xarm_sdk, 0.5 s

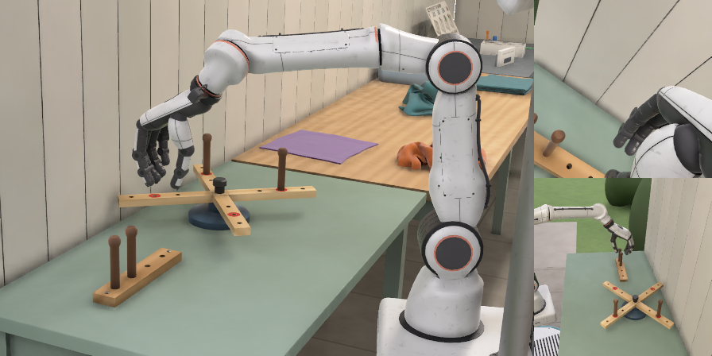R 638 6 1002, 1 -1 -100, 96 -29 1, 34, tips 21 39 176, 30 94 178, 5 94 178, -18 95 172, -39 98 155. Camera 226 1677 1548, 11 -95 -30, -99 -13 4
arm.set_servo_cartesian([638.3, 5.7, 1002.0, 179.5, 0.4, 73.3])
arm.set_gripper_position(209)
arm.move_thumb(21.3, 39.1, 176.3)
arm.move_index(30.2, 93.8, 178.4)
arm.move_middle(5.5, 94.0, 177.6)
arm.move_ring(-17.6, 94.9, 172.3)
arm.move_little(-39.3, 97.7, 155.2)

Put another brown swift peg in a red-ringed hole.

arm.set_servo_cartesian([682.1, 90.6, 955.1, 179.8, -0.5, 73.8])
arm.move_thumb(21.4, 39.1, 176.4)
arm.move_middle(5.5, 94.0, 177.5)
arm.move_ring(-17.6, 94.9, 172.2)
